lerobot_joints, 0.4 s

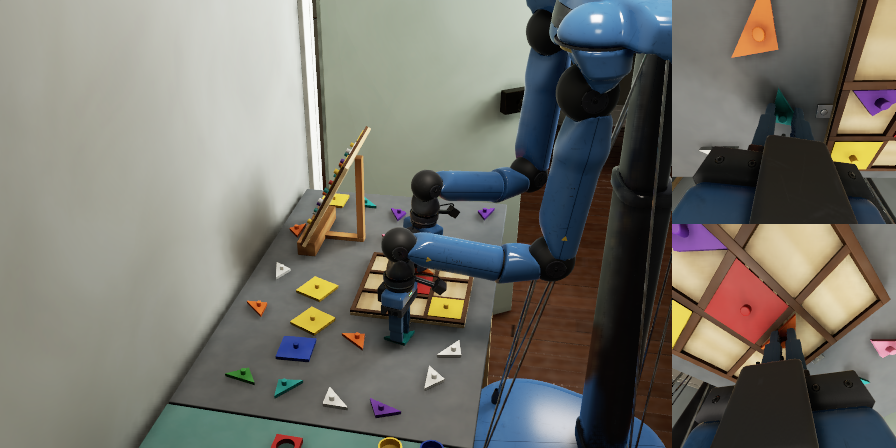R joints -34 -1 107 -3 -103 -11, 384 -26 836, 7 -1 -100, 69 -73 6, 10. L joints 3 -1 104 0 -104 -24, 431 236 824, 0 0 -100, -36 -93 0, 25. Torso joints 706. Base. Camera 408 1610 1858, 10 -87 -48, -100 -9 -4
{"right_j1.pos": -33.7, "right_j2.pos": -0.8, "right_j3.pos": 106.8, "right_j4.pos": -2.9, "right_j5.pos": -103.2, "right_j6.pos": -10.6, "right_grip.pos": 11, "left_j1.pos": 3.2, "left_j2.pos": -0.5, "left_j3.pos": 104.3, "left_j4.pos": -0.2, "left_j5.pos": -103.8, "left_j6.pos": -24.5, "left_grip.pos": 27, "t1.pos": 706.3, "forward.pos": 0.0, "left.pos": 0.0, "turn_left.pos": 0.0}

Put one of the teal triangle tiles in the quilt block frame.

{"right_j1.pos": -32.4, "right_j2.pos": 0.7, "right_j3.pos": 104.9, "right_j4.pos": -0.9, "right_j5.pos": -105.4, "right_j6.pos": -11.3, "right_grip.pos": 0, "left_j1.pos": 3.2, "left_j2.pos": -0.6, "left_j3.pos": 103.9, "left_j4.pos": -0.2, "left_j5.pos": -103.4, "left_j6.pos": -24.5, "left_grip.pos": 0, "t1.pos": 706.3, "forward.pos": 0.0, "left.pos": 0.1, "turn_left.pos": 0.0}
